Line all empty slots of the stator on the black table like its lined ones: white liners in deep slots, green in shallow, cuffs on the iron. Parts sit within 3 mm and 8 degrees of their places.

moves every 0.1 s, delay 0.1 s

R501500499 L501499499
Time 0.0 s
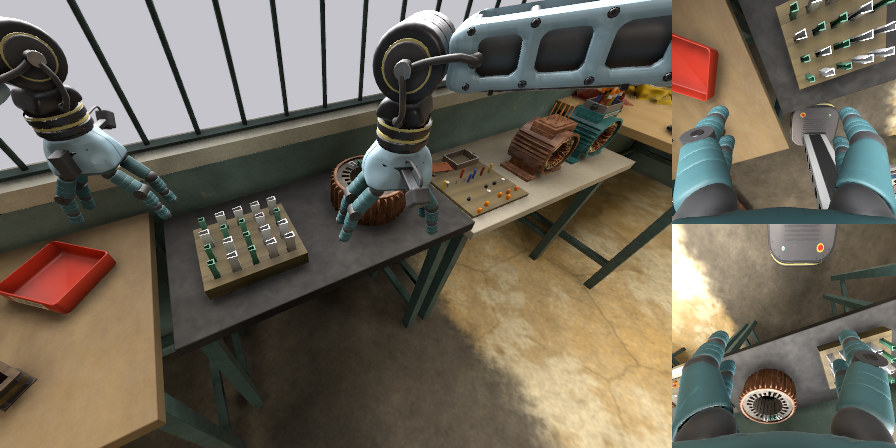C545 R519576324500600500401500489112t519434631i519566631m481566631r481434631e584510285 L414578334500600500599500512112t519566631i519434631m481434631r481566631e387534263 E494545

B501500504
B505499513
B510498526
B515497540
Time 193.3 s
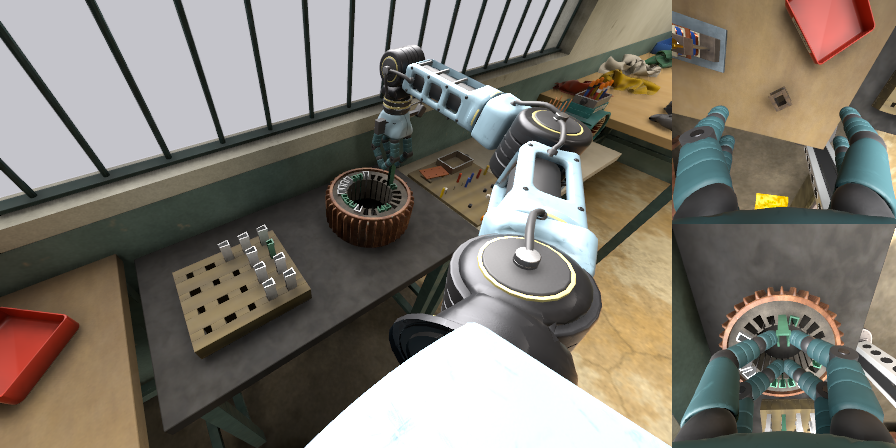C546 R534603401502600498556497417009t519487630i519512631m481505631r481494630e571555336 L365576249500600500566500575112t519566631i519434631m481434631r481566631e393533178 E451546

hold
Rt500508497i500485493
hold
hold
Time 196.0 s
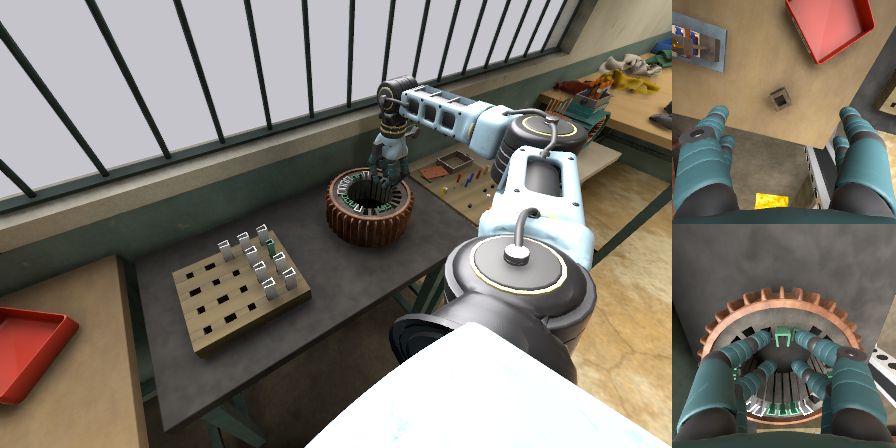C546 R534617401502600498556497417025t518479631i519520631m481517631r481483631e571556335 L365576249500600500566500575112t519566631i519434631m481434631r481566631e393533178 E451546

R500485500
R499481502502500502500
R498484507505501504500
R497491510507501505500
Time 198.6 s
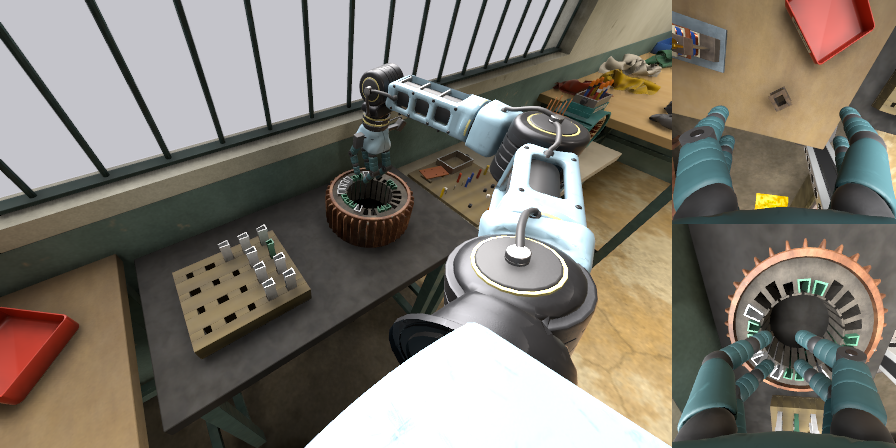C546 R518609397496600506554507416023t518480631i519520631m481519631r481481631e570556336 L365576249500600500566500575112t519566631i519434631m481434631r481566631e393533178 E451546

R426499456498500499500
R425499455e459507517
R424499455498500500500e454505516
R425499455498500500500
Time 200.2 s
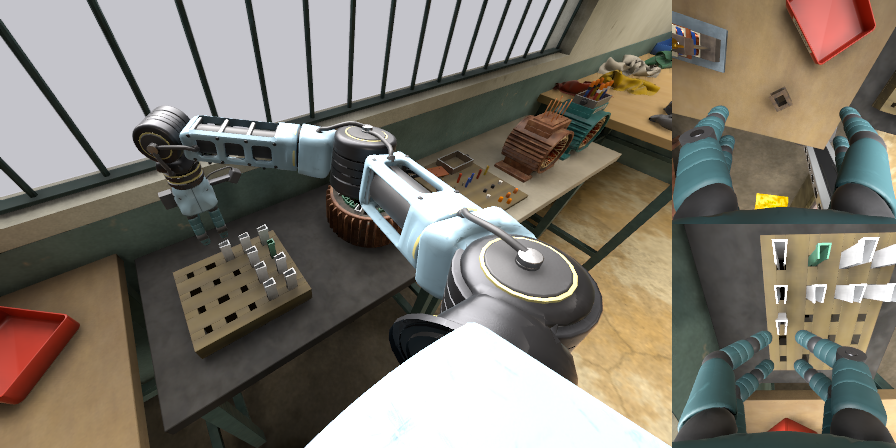C546 R434612349500600500553500415023t518480631i519520631m481519631r481481631e510563340 L366576249500600500566500575112t519566631i519434631m481434631r481566631e394533178 E451546

R501531499
R502523499
R501513500
hold
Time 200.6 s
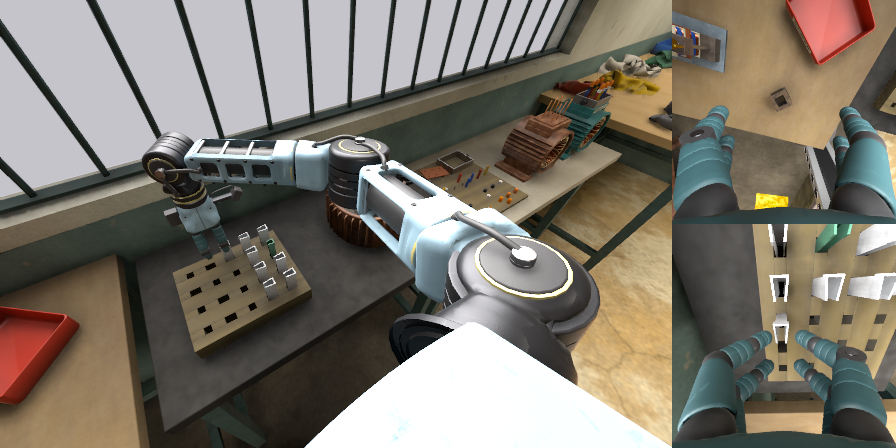C546 R433622348500600500553500415023t518480631i519520631m481519631r481481631e509567339 L366576249500600500566500575112t519566631i519434631m481434631r481566631e394533178 E451546

R501501500
hold
hold
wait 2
R502499501
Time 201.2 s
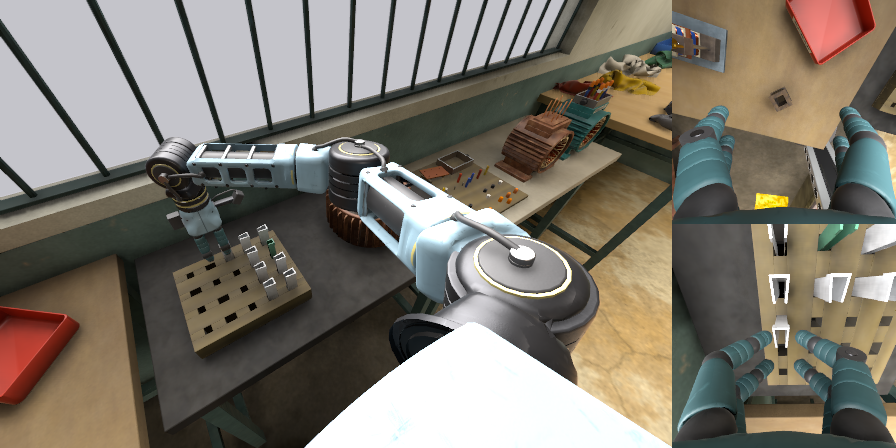C546 R433624348500600500553500415023t518480631i519520631m481519631r481481631e509567339 L366576249500600500566500575112t519566631i519434631m481434631r481566631e394533178 E451546

hold
hold
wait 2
Rt500504500i500495500m500495500r500505500
hold
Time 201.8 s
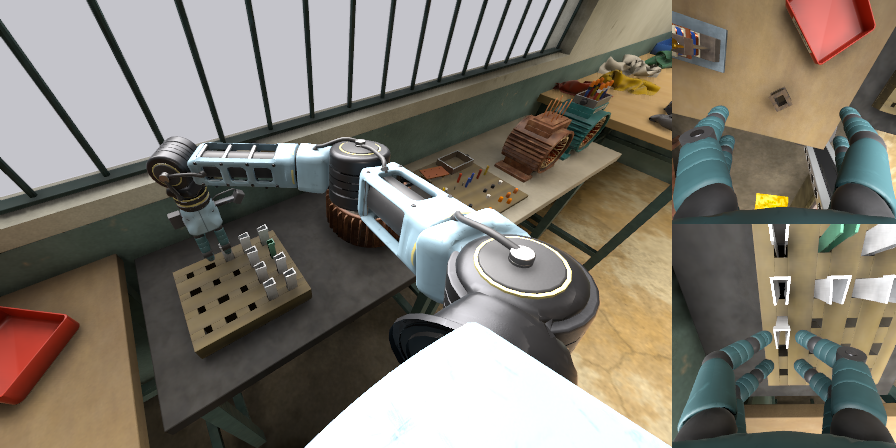C546 R433624349500600500553500415023t518480631i519520631m481519631r481481631e509567339 L366576249500600500566500575112t519566631i519434631m481434631r481566631e394533178 E451546

Rt500504500i500495500m500495500r500505500
Rt500504500i500495500m500495500r500505500
Rt500504500i500495500m500495500r500505500
Rt500499500i500499500m500495500r500505500
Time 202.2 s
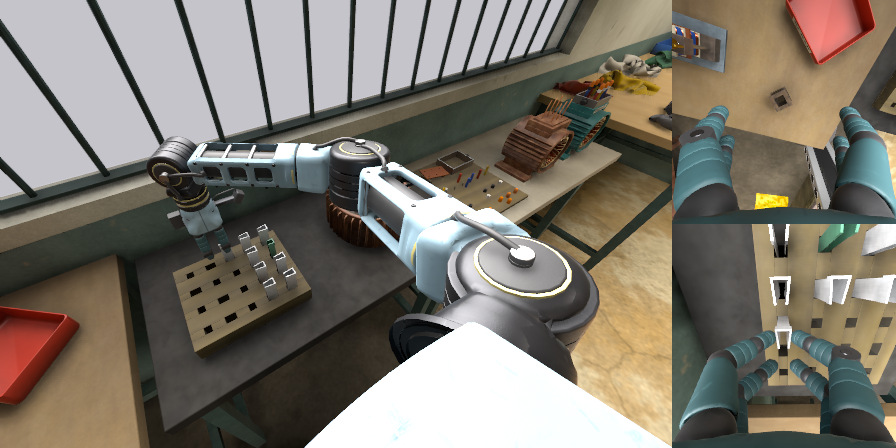C546 R433624349500600500553500415014t518485631i519515631m481514631r481486631e509567339 L366576249500600500566500575112t519566631i519434631m481434631r481566631e394533178 E451546

Rt500499500m500495500r500505500
Ri500500499m500495500r500505500
Rm500495500r500505500
Rt500502499i500496499m500498499r500502499
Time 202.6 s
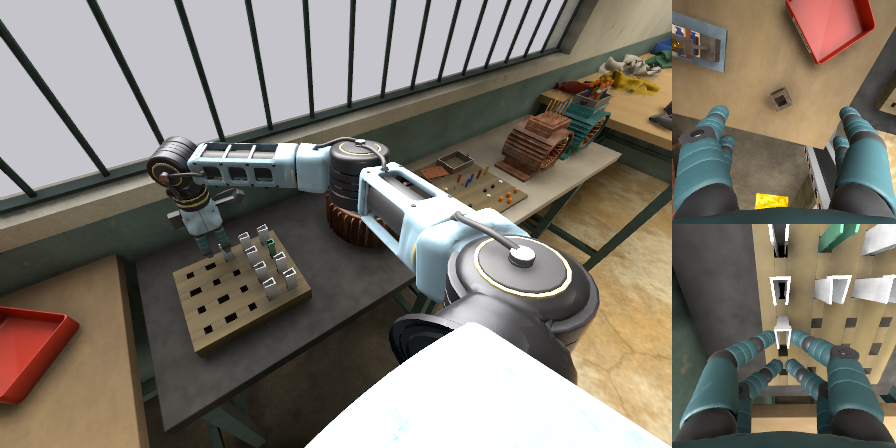C546 R433624349500600500553500415014t518484631i519514631m481508631r481492631e509567339 L366576249500600500566500575112t519566631i519434631m481434631r481566631e394533178 E451546

Rt500506498i500491497m500494497r500506497
Rt500509497i500486495m500489494r500511494
R502494499t500510496i500485494m500487493r500513493
R502485499i500485494
R501468500
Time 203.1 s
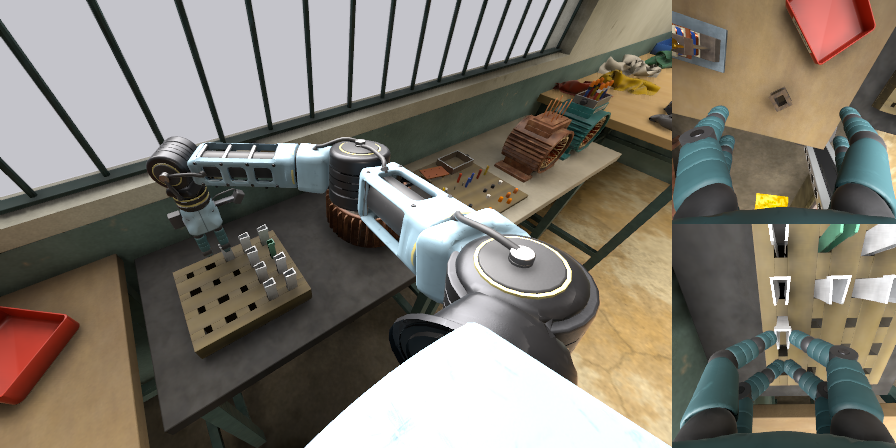C546 R433624349500600500553500415010t518486631i519512631m481506630r481494630e509567339 L366576249500600500566500575112t519566631i519434631m481434631r481566631e394533178 E451546

R501450500
R502438500500503499500
R504435501500509499500
R509445505500519499500
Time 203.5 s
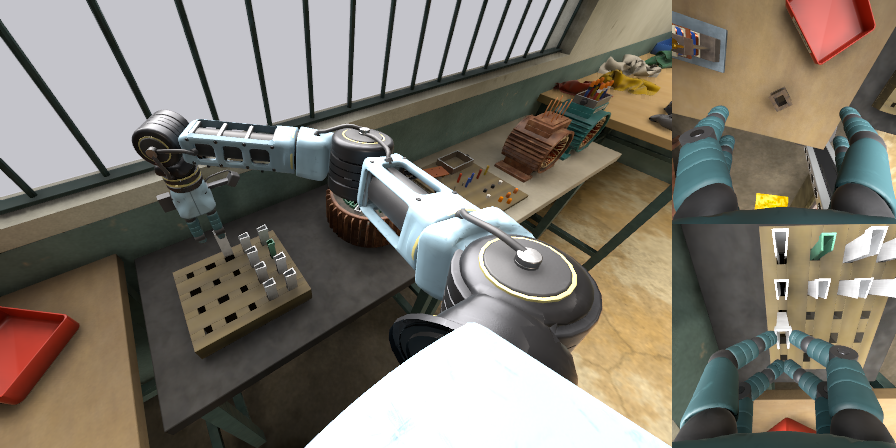C546 R433610349500600500553500415010t518486630i519512631m481506630r481494630e509562340 L366576249500600500566500575112t519566631i519434631m481434631r481566631e394533178 E451546

R519463510500531500500
R533480516500541500500
R547492522500548500500
R561497526499552500500
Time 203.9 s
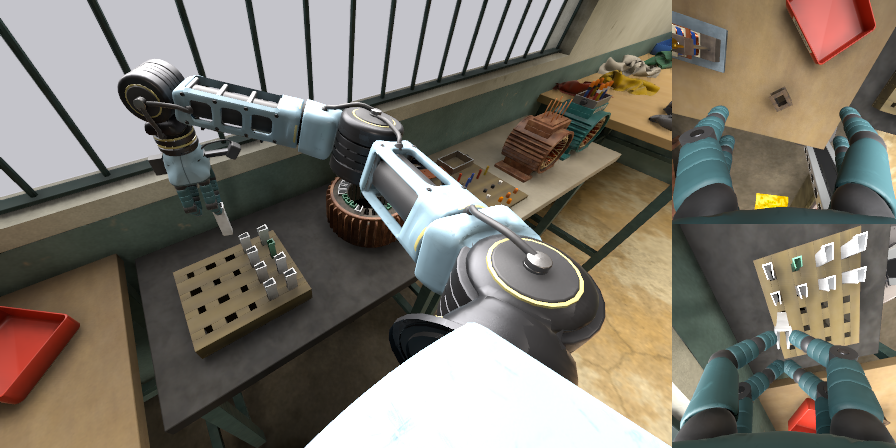C546 R438595352500600500525500403010t518486630i519512631m481506630r481494630e513556342 L366576249500600500566500575112t519566631i519434631m481434631r481566631e394533178 E451546

R572499530499554500500
R580500531499555500500
R584501531499555499500
R586500530499555499500
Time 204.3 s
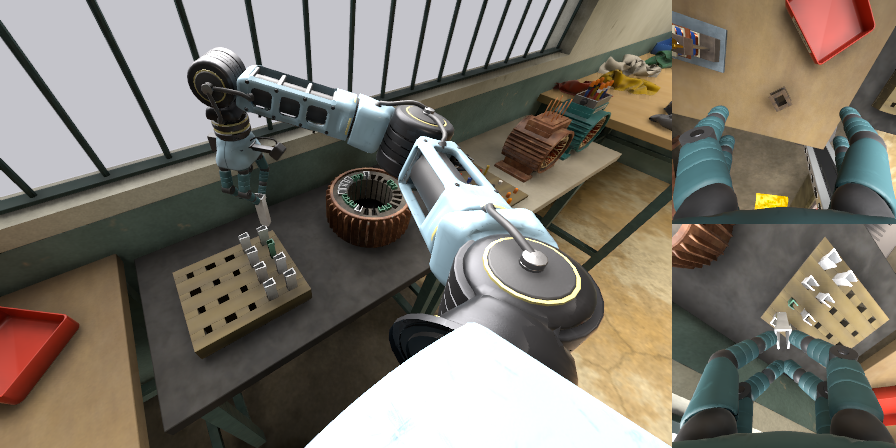C546 R460594361499600500465500406010t518486630i519512631m481506630r481494630e533558345 L365576249500600500566500575112t519566631i519434631m481434631r481566631e394533178 E451546

R587500529499555500500
R587500528499555500500
R587500527499555500500
R582500524499553500500
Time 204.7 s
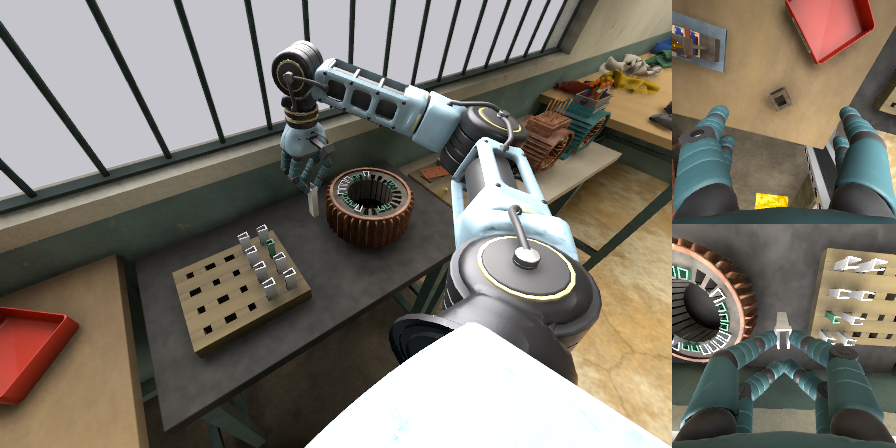C546 R488594371498600500416498446010t518486630i519512631m481506630r481494630e558557342 L365576249500600500566500575112t519566631i519434631m481434631r481566631e393533178 E451546

R573500520499550500500
R559502515500542500500
R544505510500532500500
R528507506500521500500
